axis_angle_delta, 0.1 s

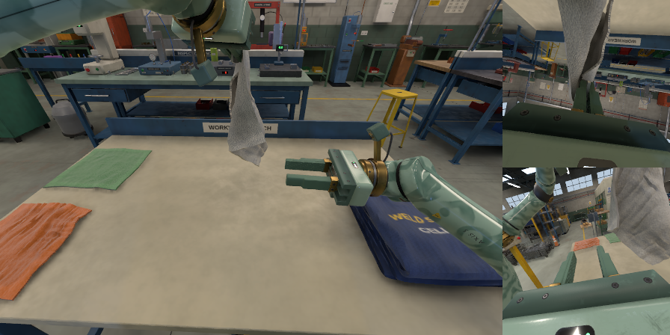R 500 -77 1060, 10 99 2, 100 -10 0, 39. L 645 28 1237, 82 -28 -49, 34 94 3, 3. Base. Head 0 36. Camera 199 0 1286, 81 0 -58, 0 -100 0

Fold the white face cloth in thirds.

right position: 0.0 0.0 0.4; rotation: 0.96 -0.02 -0.29 1.9
left position: -2.4 0.8 -0.1; rotation: -0.03 1.00 0.04 0.5; gripper: 0.1
base: 0.0 0.0 0.0
